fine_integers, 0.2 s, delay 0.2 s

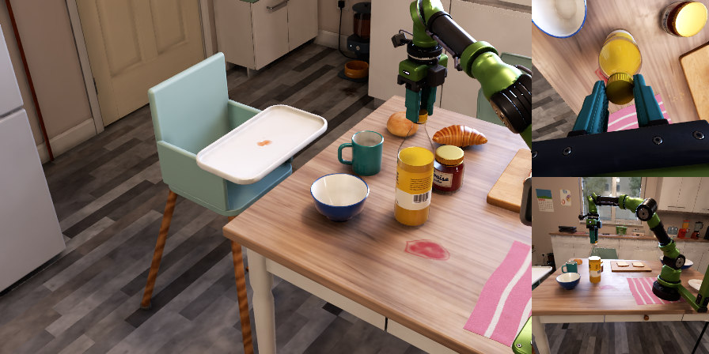R 458 -137 282, 0 -1 -100, -25 -97 1, 33. Camera -109 1012 990, 54 -62 -57, -77 -63 -6
45763,-13732,28163,31105,-4020,13,3254

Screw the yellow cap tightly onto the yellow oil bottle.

45781,-13601,28283,31088,-4145,79,4920
